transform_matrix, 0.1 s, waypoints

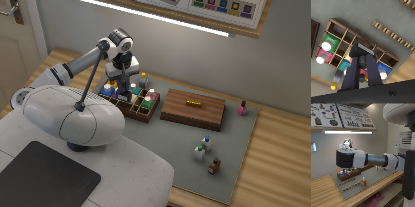R 665 234 151, 0 0 -100, -80 59 0, 14. Base. Camera -230 -414 1303, 58 33 -75, 51 -86 1
matrix: -0.595 -0.804 -0.003 0.665 -0.804 0.595 0.003 0.234 -0.001 0.004 -1.000 0.151; gripper: 0.014
base: 0.000 0.000 0.000

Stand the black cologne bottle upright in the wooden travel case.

matrix: -0.599 -0.801 -0.002 0.665 -0.801 0.599 0.004 0.233 -0.002 0.004 -1.000 0.133; gripper: 0.000
